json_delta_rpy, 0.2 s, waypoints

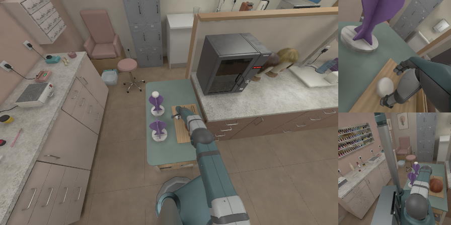R 301 697 63, 0 0 -100, 35 94 0, 78, tips 15 0 124, 21 93 125, 4 93 125. Base. Head 63 57. Camera -28 235 970, 25 48 -84, 89 -46 0

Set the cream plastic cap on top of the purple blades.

{"arm": {"position": {"x": 0.9, "y": 0.9, "z": -8.3}, "rotation": {"roll": 0.0, "pitch": -0.1, "yaw": -0.1}, "grip": 0.72, "thumb": {"thumb_x": 1.0, "thumb_y": 10.5, "thumb_z": 1.0}, "index": {"index_x": 0.0, "index_y": -6.5, "index_z": 1.0}, "middle": {"middle_x": 0.0, "middle_y": -3.0, "middle_z": 0.0}}}
